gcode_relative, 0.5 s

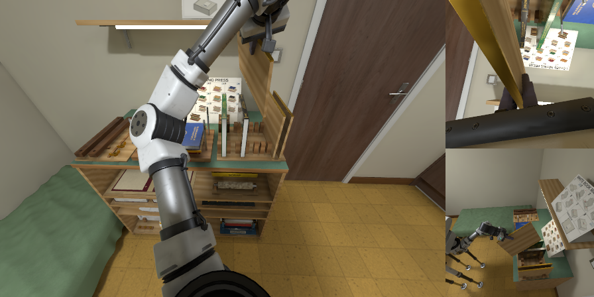R 814 -99 489, 76 -4 -64, -16 96 -25, 10. Base. Head 0 39. Camera 256 0 551, 78 0 -63, 0 -100 0

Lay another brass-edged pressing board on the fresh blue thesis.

G91 G1 X0.8 Y142.7 Z-19.8 A-18.2 B-11.1 C14.7 S0.0
